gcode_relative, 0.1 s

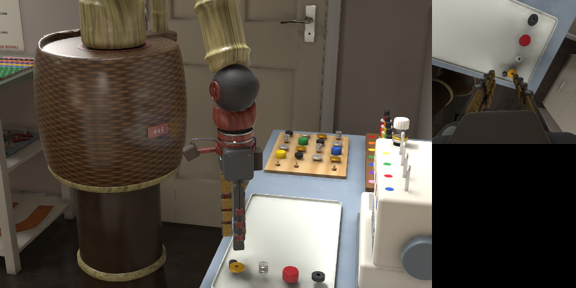R 594 -115 79, 1 1 -100, 82 -57 0, 45. Base. Camera 1300 -800 608, -70 63 -34, 67 74 -1

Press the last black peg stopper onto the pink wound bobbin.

G91 G1 X-0.2 Y-3.2 Z-7.4
